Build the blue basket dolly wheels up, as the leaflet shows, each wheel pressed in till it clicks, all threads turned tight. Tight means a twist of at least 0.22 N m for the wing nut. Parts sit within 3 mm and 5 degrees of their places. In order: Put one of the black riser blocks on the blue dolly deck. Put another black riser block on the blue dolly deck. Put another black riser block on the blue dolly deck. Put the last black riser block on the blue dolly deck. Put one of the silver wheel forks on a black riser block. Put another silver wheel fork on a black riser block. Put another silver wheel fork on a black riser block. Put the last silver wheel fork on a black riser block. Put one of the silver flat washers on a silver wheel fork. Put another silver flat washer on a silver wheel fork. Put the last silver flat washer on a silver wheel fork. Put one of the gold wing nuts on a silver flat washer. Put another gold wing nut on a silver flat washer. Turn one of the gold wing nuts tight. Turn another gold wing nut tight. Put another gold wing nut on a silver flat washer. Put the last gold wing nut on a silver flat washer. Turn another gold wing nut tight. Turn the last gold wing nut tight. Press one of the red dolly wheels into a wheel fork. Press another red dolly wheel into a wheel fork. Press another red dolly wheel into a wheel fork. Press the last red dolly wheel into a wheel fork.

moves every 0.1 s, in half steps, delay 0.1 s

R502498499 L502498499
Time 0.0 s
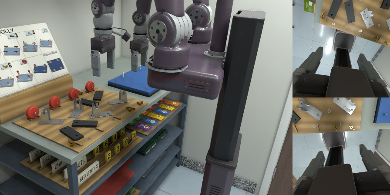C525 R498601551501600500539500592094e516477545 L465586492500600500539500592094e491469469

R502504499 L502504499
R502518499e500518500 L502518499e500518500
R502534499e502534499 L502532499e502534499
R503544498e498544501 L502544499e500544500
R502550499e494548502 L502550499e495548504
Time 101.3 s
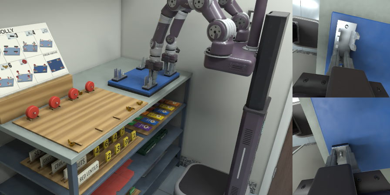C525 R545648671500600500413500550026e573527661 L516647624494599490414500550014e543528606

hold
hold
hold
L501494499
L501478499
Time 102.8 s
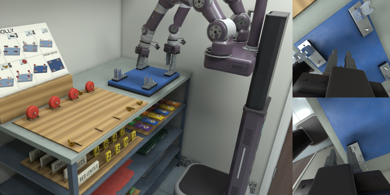C525 R546629651500600501438499578030e580510646 L492628640478597506490491599023e540521604

R511500408497548500500 L429496550496580524497
R508500434499536501500 L429496550493578527500
R505500459499522501503 L435498545491568525500
R504500479497510500500 L452498534494552520500
L470496521497534514500
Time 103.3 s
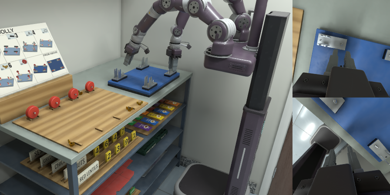C525 R547629635499600500463499593033e580509637 L474628652467592519554502584020e534530606

L487496510
R503498500500500500500 L500498503500504503500
hold
hold
hold
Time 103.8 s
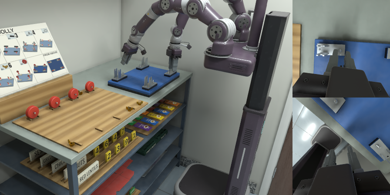C525 R547629635500600500463500593033e580509637 L472628654465591521560505580020e534531606

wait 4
L504498499
hold
L503498500
hold
hold
B500504500
B501512500
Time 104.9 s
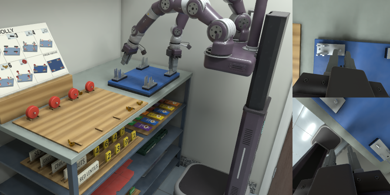C525 R547629635500600500463500593033e580509636 L472628654465591521559505580020e533531606

B502523500
B503534500
R496500490 B503543500
B504551499
B505557499
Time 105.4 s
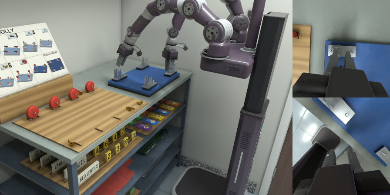C525 R536629618500600500463500593033e568510620 L461628637465591521559505580020e522531590

B505561500
B505563500
B505564499
B505563499
B505560500
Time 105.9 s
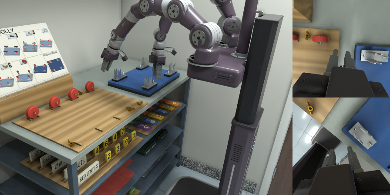C525 R518629592500600500463500593033e549510591 L443628611465591521560505580020e502531561

B504554500
B504547500
B503540500
B502530500
B502520499
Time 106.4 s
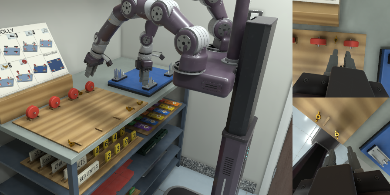C525 R502629570500600500463500593033e535509571 L427628589465591521560504580020e488531541

B501509500
hold
hold
hold
hold
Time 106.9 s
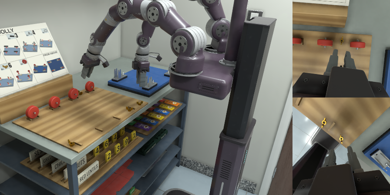C525 R501629568500600500463500593033e533509569 L426628587465591521560505580020e487531539

hold
hold
hold
hold
hold
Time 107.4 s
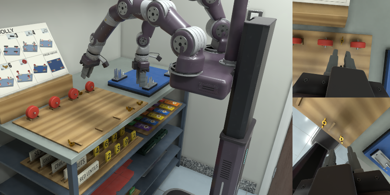C525 R500629567500600500463500593033e533510569 L425628586465591521560505580020e487531539

B501501499
B503502497
B503502497
hold
hold
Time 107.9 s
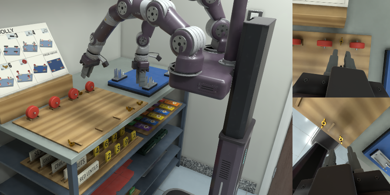C525 R499629568500600500464500593033e532510569 L424628587465591521560505580020e486531540

hold
R506516500
R503540500
R503570500
R504592499
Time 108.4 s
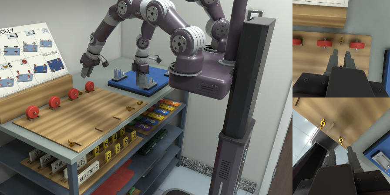C525 R500635568500600500464500593033e528517569 L425628587465591521560505580020e486531540

R506590500
R506576500
R504552499
R503532500
R503514500
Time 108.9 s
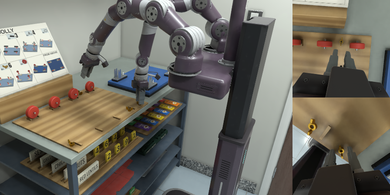C525 R500656568500600500464500593033e522532569 L424628587465591521560505580020e486531539

hold
hold
R501498499500498500476
hold
R503498500500500500500
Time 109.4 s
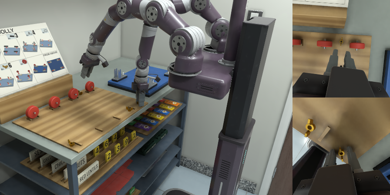C525 R501657568500600500463500593015e522533569 L425628587465591521560505580020e486531540

hold
R501496501 L503500497
R500480500 L508506491499500496500
R501458499 L517514480496502490504
R504428499 L527526465493502484500
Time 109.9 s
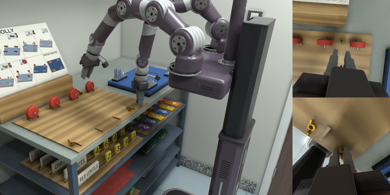C525 R501651568500600500463500593015e523529569 L427630584470593519561503579024e485531539

R501404501 L532534453491502480500
R499396510 L528528460494502483500
R490404524501498499500 L520520474494502489500
R473436555501492499500 L510510487
R458472585500488500500
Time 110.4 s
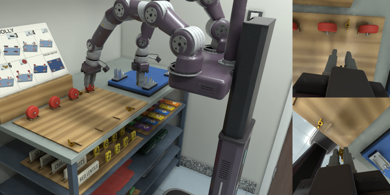C525 R496628576500600500459500591015e532510573 L432636577481597515563500578024e483533537

R452492599500488500500
R449498602501488499500
R451500601503488500500
R452498599503488503500
R452498596503486503500
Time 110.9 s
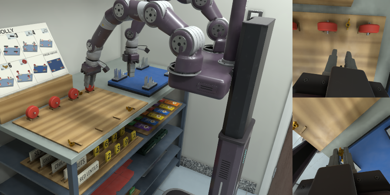C525 R484628601500600499450501587015e527517589 L432637577481597515563500578024e483533537

R454498592501488501500
R463498574501492501500
R476500550501494501500
R490498524
hold
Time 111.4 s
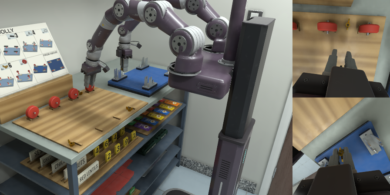C525 R475628618500600499444501583015e524524598 L432637577481597515563501578024e483533537

R503498500 L503496497
hold
hold
hold
R501498499
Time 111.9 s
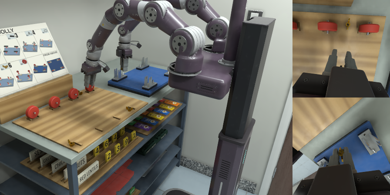C525 R475628618500600500444500583015e524524598 L432637577481597515563501578024e483533537

L501498499
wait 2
B504499500
B514496500
B527491501
B535488501
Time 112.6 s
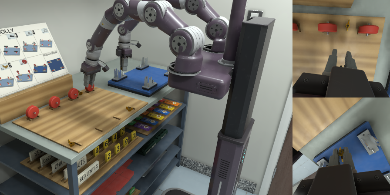C525 R473627620499600500444499583015e520525603 L429636579480597515563500578024e478533541

B537488501
B530491501
B516495501
hold
hold
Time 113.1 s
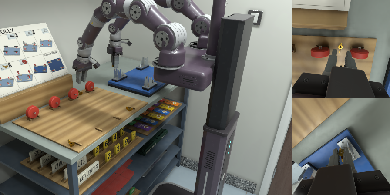C525 R461629633500600499444501583015e511523613 L418637592481597514562501578024e470532551

hold
hold
hold
hold
hold
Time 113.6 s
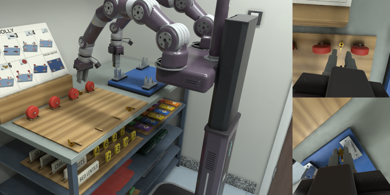C525 R461628632500600499444500583015e511525613 L418637591481597515562501578024e470533551

hold
hold
L500500500499500499500
L494510506496498493500
L489524508492496489500
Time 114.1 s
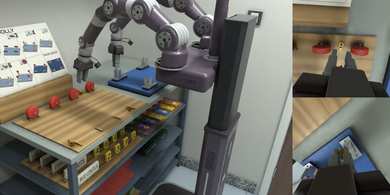C525 R462628632500600500444500583015e511525612 L418637591483598513562500579024e469535551

L489540508492496489500
L493556507496498493500
L494560506
L494556503500500500500
L496542501
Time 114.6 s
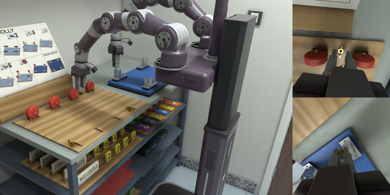C525 R462628632500600500444500583015e511524612 L415651593489599508560500580024e466555553

L499526501
hold
L504500499
hold
L501498499
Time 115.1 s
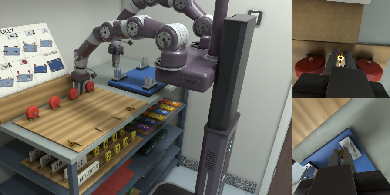C525 R462628632500600500444500583015e511524612 L415656593489599508560500580024e466559553

hold
hold
L504498499500500500485
hold
hold
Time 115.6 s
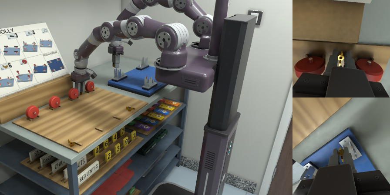C525 R462628632500600500444500583015e511524612 L415656594489599508560500580015e466559553

hold
L501494499
R496498501 L503480497
R489498503 L506460494
R487498501 L510430493
R489498500 L514406492500498500500
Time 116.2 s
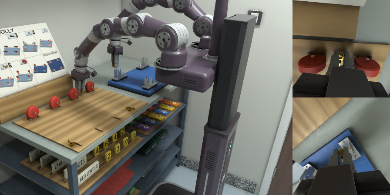C525 R460628632500600500444500583015e510526613 L415650593489599509560500580015e467549553

R493496501501498501500 L517396489499494499500
L520400489497482497500
L525432489499452496500
L531466486499422496500
L533488487499410496500
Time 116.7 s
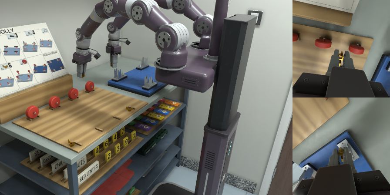C525 R458628632500600500443500582015e510527613 L420628590488599505537499593015e472529552

L533494490499408499500
L531496489499410501500
L531498489499414501500
L525498492500434503500
L516498493500456503500
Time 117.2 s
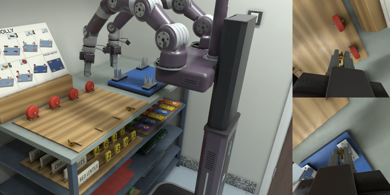C525 R458628633500600500443500582015e510527613 L428627588488599494456500590015e476526554

L510498496499478501500
L504500499500494500500
hold
L501498499
hold
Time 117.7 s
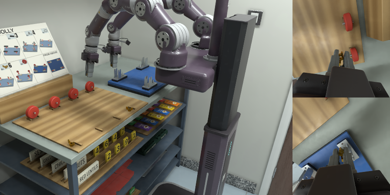C525 R458628633500600500443500582015e510527613 L430627587489599492443500582015e476526554

B500494500
B500483500
B500472500
B500461500
B500452500
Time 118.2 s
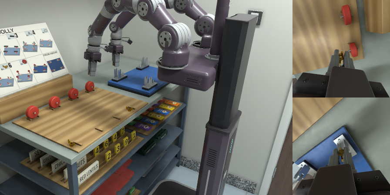C525 R465628644500600500443500582015e516527623 L437627599489599493443500582015e482526565

B500445500
B500440500
B499437500
B499436500
B500437500
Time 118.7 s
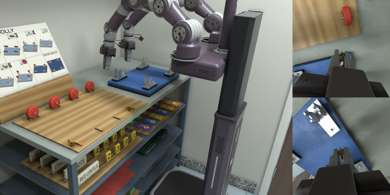C525 R483628674500600500443500582015e533527651 L455627629489599492443500582015e499526593

B500441500
B500446500
B500454500
B500463500
B499473499
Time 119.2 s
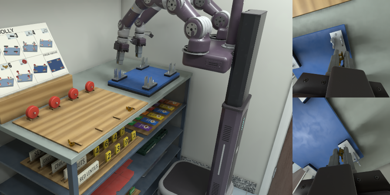C525 R496628696499600500443500582015e547527675 L467627650488599492443500582015e513526617

B500484500
hold
hold
hold
hold
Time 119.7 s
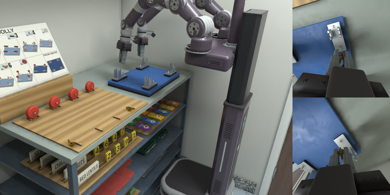C525 R497628698500600500443500582015e549527678 L468627652489599492443500582015e515526620

hold
R506508503 L507506501
R506520500 L507520499
R503536497 L504536499
R500546497 L501546499
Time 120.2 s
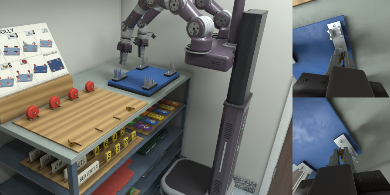C525 R498633698500600500443500582015e548530679 L470631653489599492443500582015e515529621

R501540499 L501540499
R503524500 L503526500
R503510500 L504510499
hold
hold
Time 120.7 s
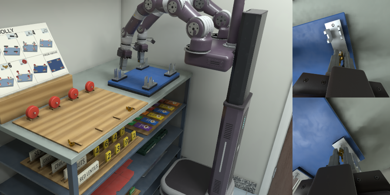C525 R498640699500600500443500582015e547535679 L470638653489599492443500582015e514534622

hold
R501504499 L500504500
R501510499 L500510500
R501510499 L501510499
R501508499500496500500 L501508499500498500500
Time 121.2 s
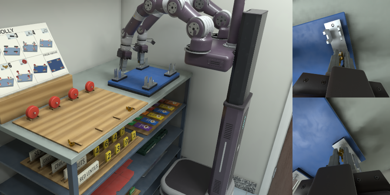C525 R498642698500600500443500582015e546537680 L469640653489599492443500582015e513536622

R501508499500480500500 L503508497500482500500
R501506499501462501500 L503508497500462500500
R501504499501448501500 L503504497501446501500
R501500499500442500500 L504502496501442501500
R503498500500462500500 L503498497500462500500
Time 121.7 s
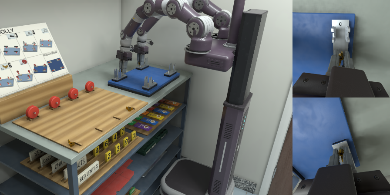C525 R498643699500600500415500552015e546538680 L470642653493599489415500553015e513539623

hold
R501498499
hold
L503500500
R501502499 L503504500
R501506499 L501506499
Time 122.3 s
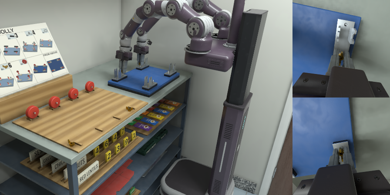C525 R498644699499600500414499551015e546538680 L470642653493599488414500551015e512540623

R501508499 L501508499
R503508500 L503508497
R503506500 L503506497
R503504497 L501502499
L501502499
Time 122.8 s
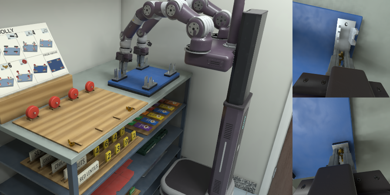C525 R498646699499600500414499551015e545540680 L470644653493599488414500551015e512542623

hold
hold
R501500499500500500517 L501502499500500500517
R501498499 L501500499
R500496497 L501498499503500500500
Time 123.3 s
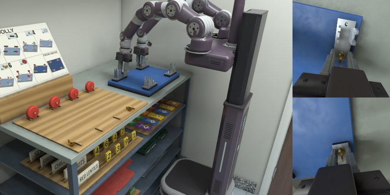C525 R498646699500600500414500551032e545540680 L470645653493599488414500551032e512542623

R500494494 L503496500506500497500
R501496496 L506498500513500493500
L506498503516500490500
L503498503513500493500
L504498501507500496500
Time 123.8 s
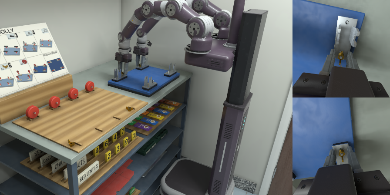C525 R497646698499600500414500551032e545540680 L470645653499600499414500551032e510540621

L503498500504500499500
hold
hold
R501498499501500499480 L503498497500500500480
hold
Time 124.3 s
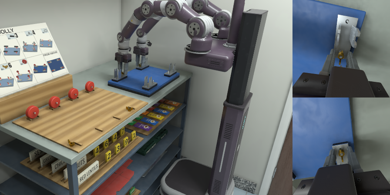C525 R497646698500600500414500551016e545540680 L470645654499600500414499551015e510540620

L501498499
hold
hold
R501498499500500500495 L501498499500500500495
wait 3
R501498499499548501500 L501500499500548500500
R501500499499598501500 L501500499500600500500
R501500499499616501500 L503500497499616499500
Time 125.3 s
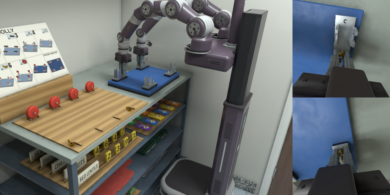C525 R497646698500600500430500571015e545540680 L470645654499600500430499572015e510540620

R501500499499618501500 L503500497499616499500
R503500497499618501500 L503500497499616499500
R503500497500616500500 L504500496500616500500
R503500497497616500500 L504500496500618500500
R504500496497618500500 L504500496499618499500
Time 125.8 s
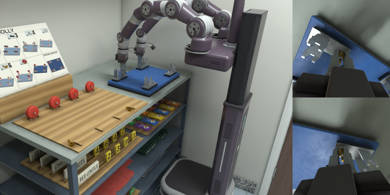C525 R497646699500600501533499594015e545540680 L470645654499600501534499594015e510540620

R504500496499618501500 L504500496497618500500
R503500494499616501500 L503500494499616501500
R503500494497618500500 L503500494500618500500
R503500494497618500500 L503500494499618499500
R500500494499618501500 L501500493497618500500
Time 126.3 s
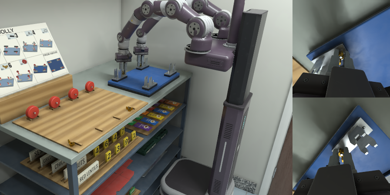C525 R498646699500600500600500499015e545540680 L471645654500600500600500499015e510540620

R500500494499600501528 L501500493499600501528
R500498494500518500500 L500500494500518500500
R500498494500430500500 L499498496500430500500
R500498497500390500500 L500496497500390500500
R503498500500382500500 L503496500500382500500
